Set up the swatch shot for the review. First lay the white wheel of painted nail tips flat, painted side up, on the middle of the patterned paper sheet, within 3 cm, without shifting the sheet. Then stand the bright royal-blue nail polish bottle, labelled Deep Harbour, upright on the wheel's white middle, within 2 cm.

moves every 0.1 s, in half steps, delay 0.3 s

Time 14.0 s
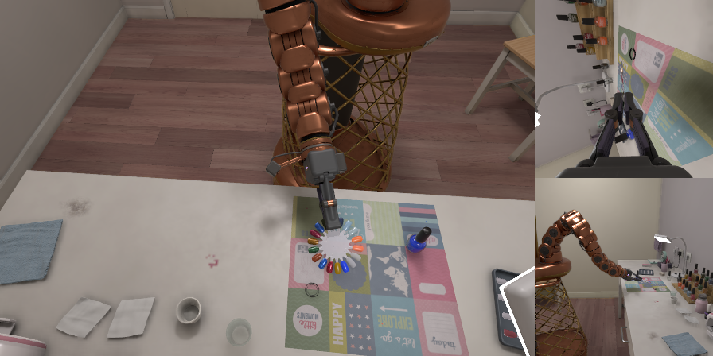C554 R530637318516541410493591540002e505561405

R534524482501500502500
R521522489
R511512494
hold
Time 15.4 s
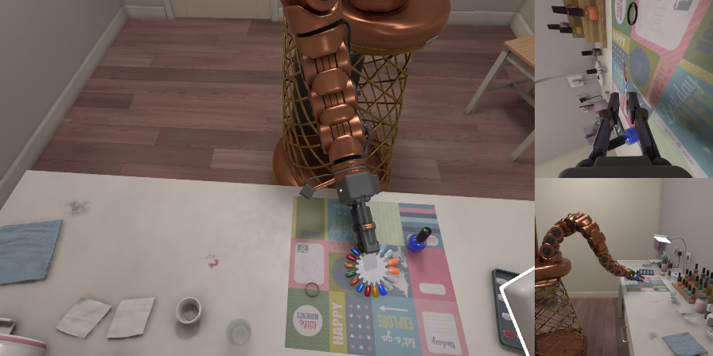C554 R542643311517542411492591541023e516565395

R500510504518500504500
R498512505525500505500e515466485
R499514507528500506500e519458481
R497514511531500506500e520458483
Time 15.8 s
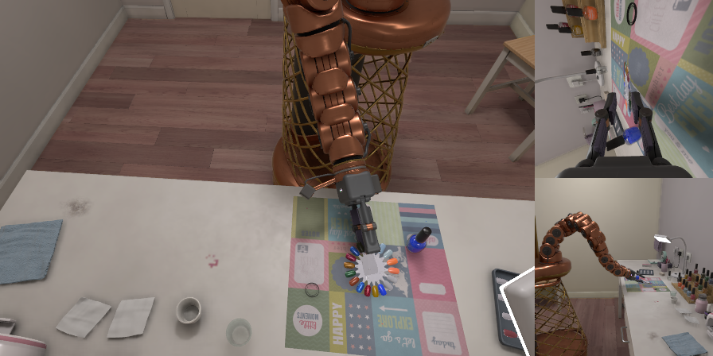C554 R542644311517545412492589544024e517564395

R497508515530500505500e518456486
R496502518531500506500
R495500521531500508500
R497490520533500507500
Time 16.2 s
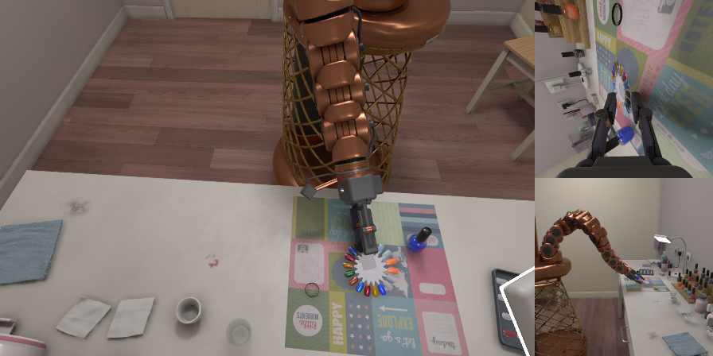C554 R542646313515562423488578561024e520555391

R496474518533500507500
R497470515528500506500
hold
R499496503
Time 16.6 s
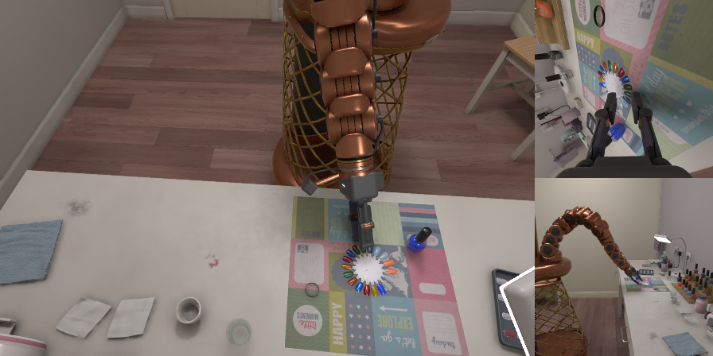C554 R541646317513576437485565575024e524547388

hold
hold
hold
R497478508503488510534
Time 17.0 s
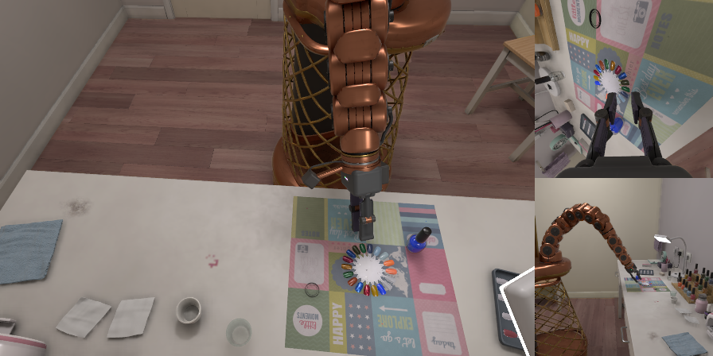C554 R541642319511584447484555582024e528539386

R498460517508476519500
R500450521509470522500e510450519
R507454521511468521500e511456521
R515456519509468522500
R527460513509468522500
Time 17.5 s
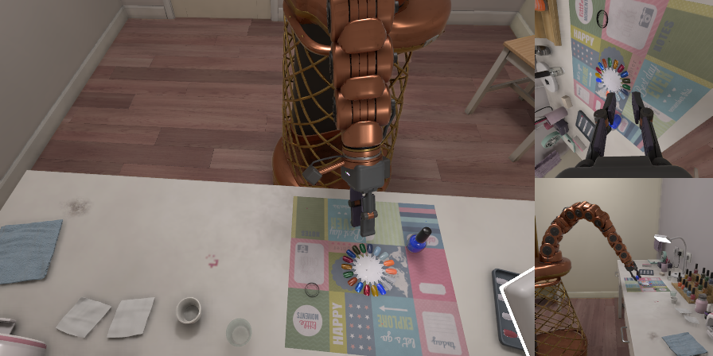C554 R540636321509586450471550581033e530532388

R540472506509470522500
R548482502511470521500
R552490495509468522500
R553498493509468522500
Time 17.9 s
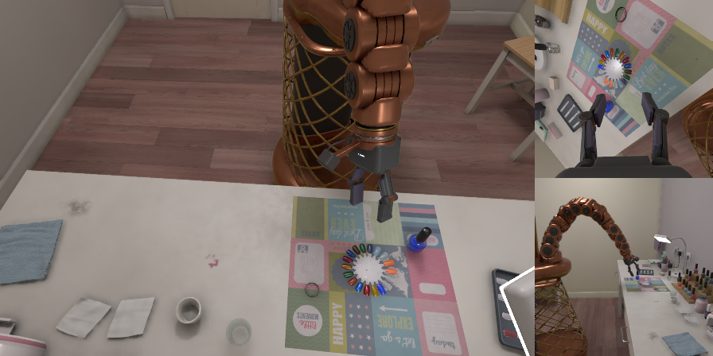C554 R544628324506590457445539574058e537523388

R552502491509470522500
R551504489509470520500
R551506489509470522500
R551506489508470523500
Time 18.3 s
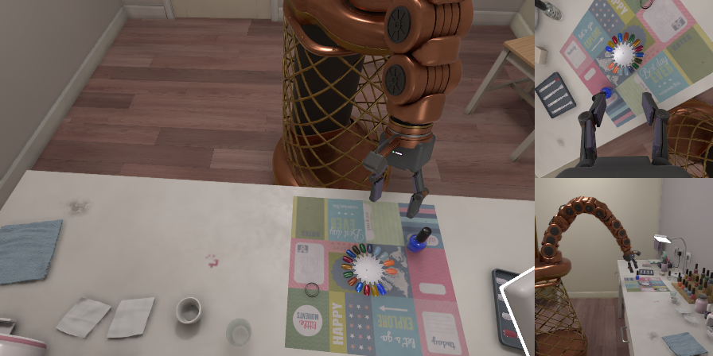C554 R554626324501593464427525564058e546521385

R549504490507472521500
R541502492507476517500
R526500493503484510500
R510498497
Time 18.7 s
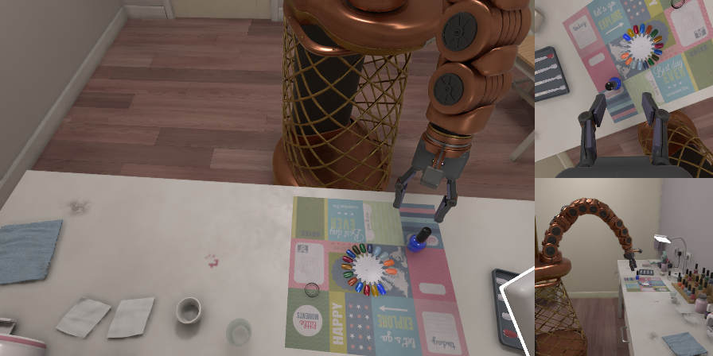C554 R566627321492595469411507544058e564522379

R501500502500500500500
R500500500
hold
R497512495
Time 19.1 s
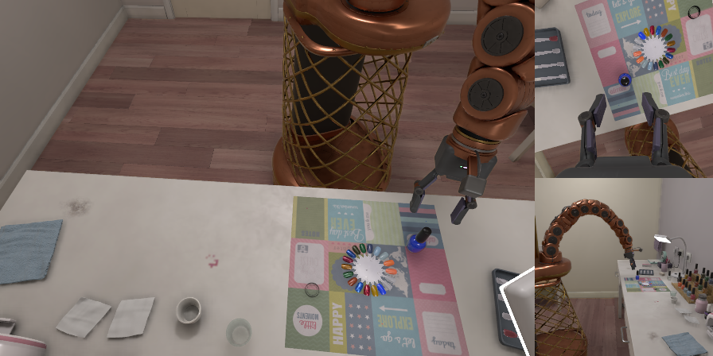C554 R570627320489595471407500536058e568523378

R493536488
R491556482
R491562482
R493556483
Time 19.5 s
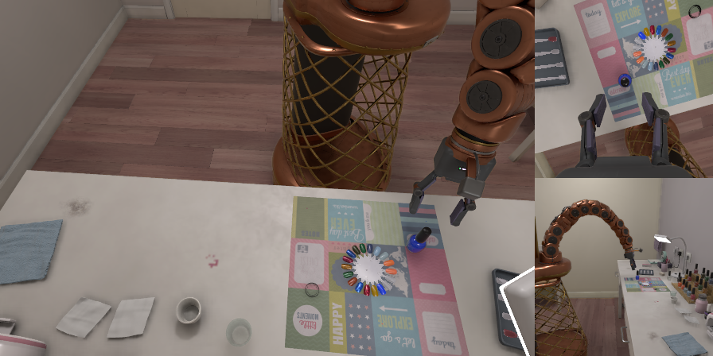C554 R570630319489595471407500536058e568525376

R493548483
R493542486
R494534489
R496522493
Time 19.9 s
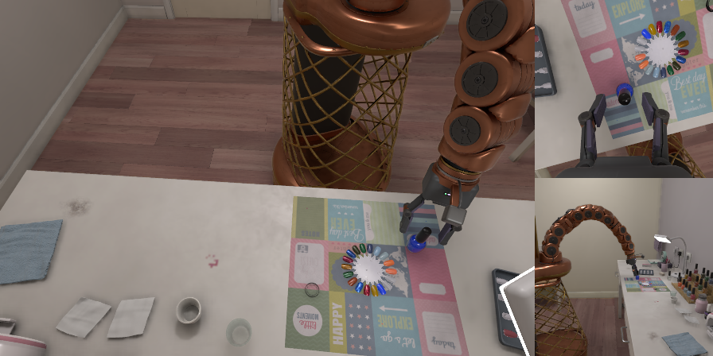C554 R568642315489595471407500536058e569536371

hold
hold
hold
R501500497500500500460
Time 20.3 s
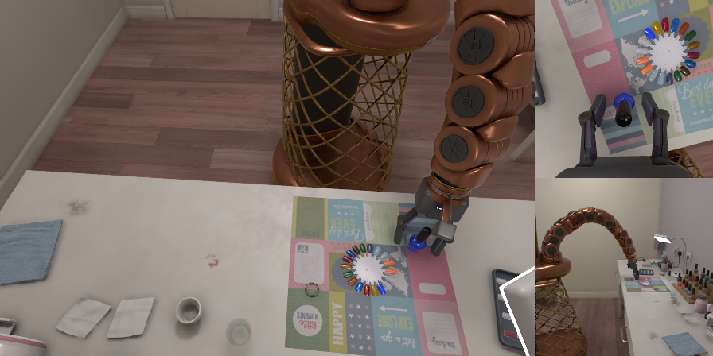C554 R567647313489595471407500536058e569540369

R500500496500500500460
R500500496500500500460
R499500498500500500460
R500500500500500500460
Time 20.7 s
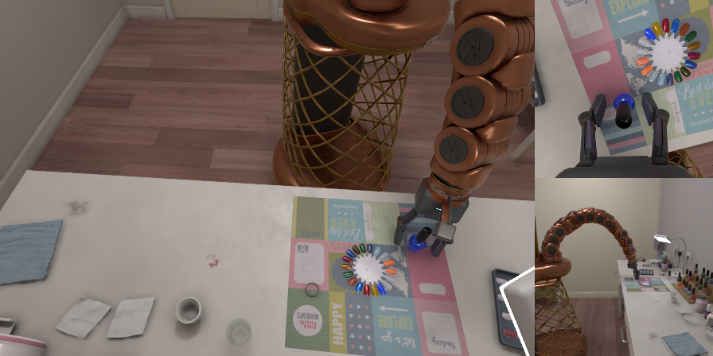C554 R567647313489595471407500536056e569540369

R500500500500500500462
hold
hold
hold
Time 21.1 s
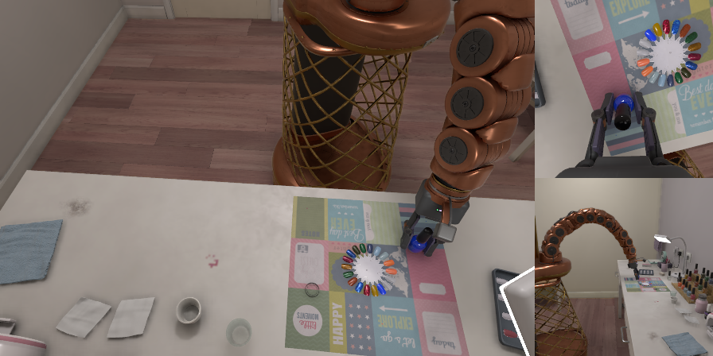C554 R567647313489595471407500536031e569541369

hold
R489478497
R474458489500504500500
R448460478500510500500
R426476467501514502500
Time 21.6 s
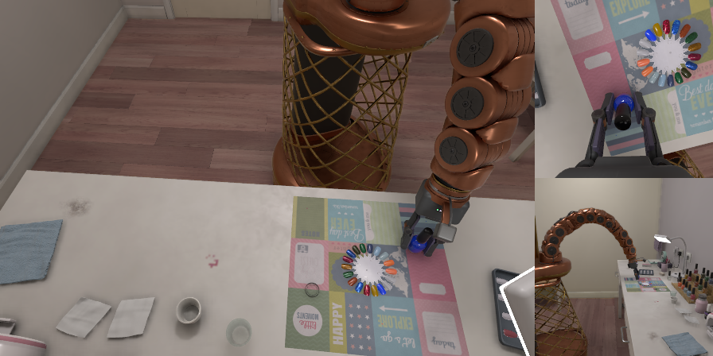C554 R567647313489595471407500536031e568540369

R420492463499514503500e474514480
R428506466499514503500
R444522475498510501500
R463528481498506501500
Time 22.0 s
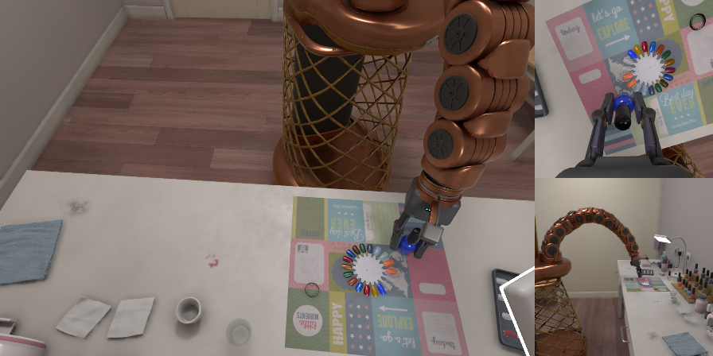C554 R555640308487595472410500543031e562539368

R479528491
R492526497
R497514499
hold
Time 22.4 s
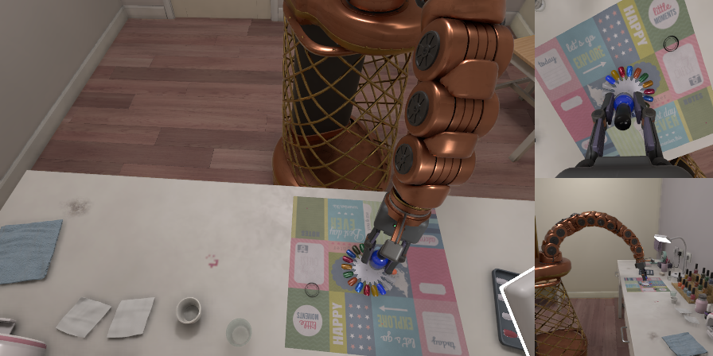C554 R545644303485595473412500548031e560545365

hold
hold
R500502500500500500527
hold
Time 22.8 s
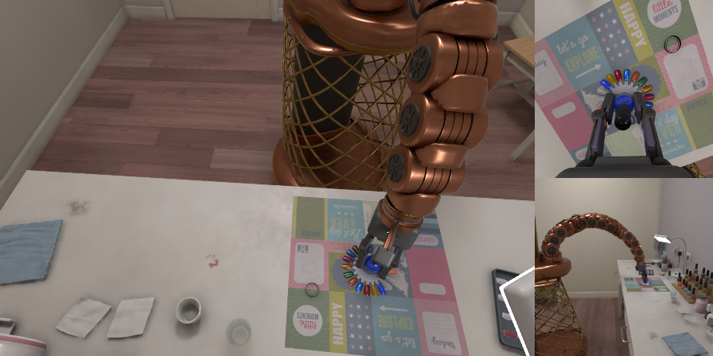C554 R544647303485595473412500548031e560547365

hold
hold
hold
hold
R501496502
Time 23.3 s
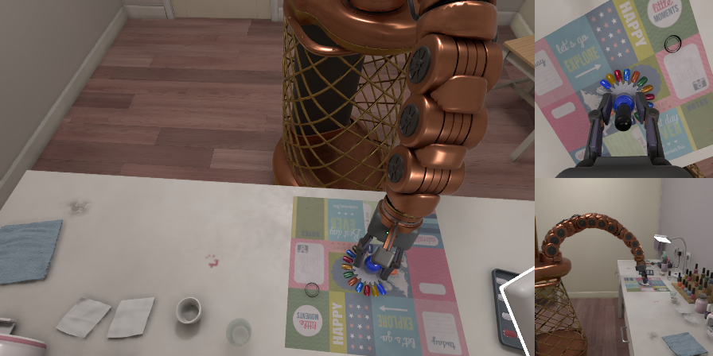C554 R544647303485595473412500548046e560547364

R505478504
R508456511
R513436525
R518424534
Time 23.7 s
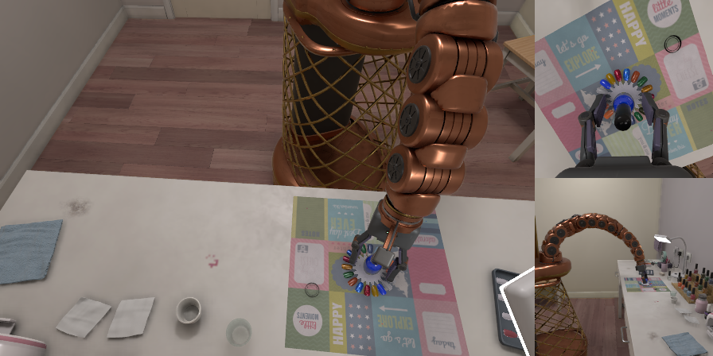C554 R544647303485595473412500548058e560547365

R521416539
R524422546
R523432547
R520444542
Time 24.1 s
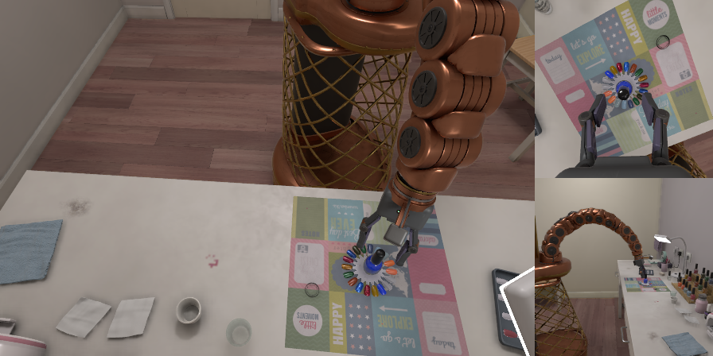C554 R547632308485595472412500548058e557531373

R511468526
hold
hold
hold
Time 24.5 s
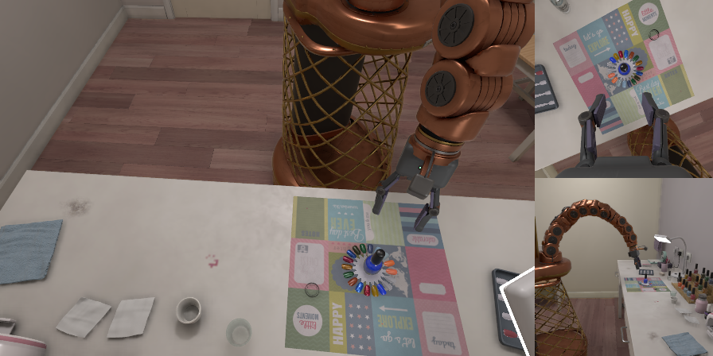C554 R552619317485595471412500548058e556519380

hold
hold
hold
hold
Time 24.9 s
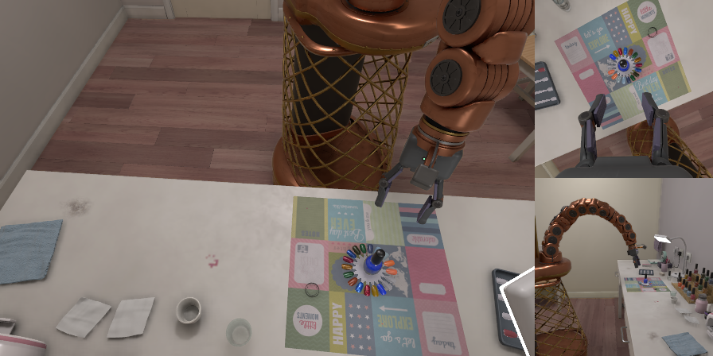C554 R552619317485595473412500548058e557520380

hold
hold
hold
hold
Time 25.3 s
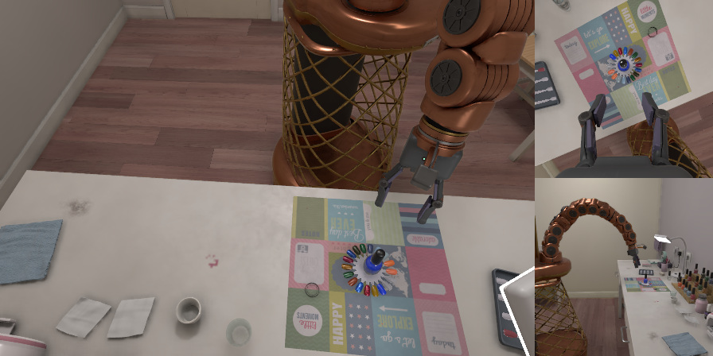C554 R552619317485595473412500548058e557520380

hold
hold
hold
hold
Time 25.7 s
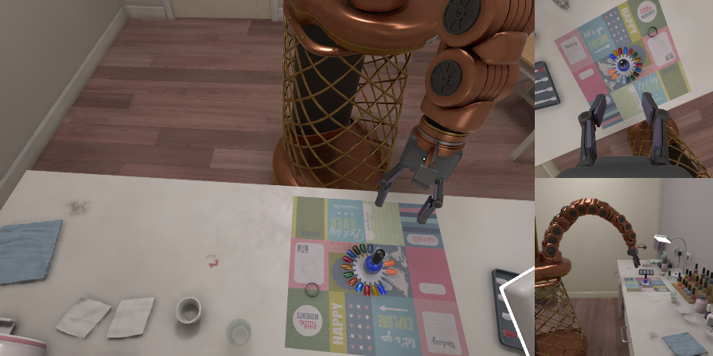C554 R552619317485595473412500548058e557520380

done
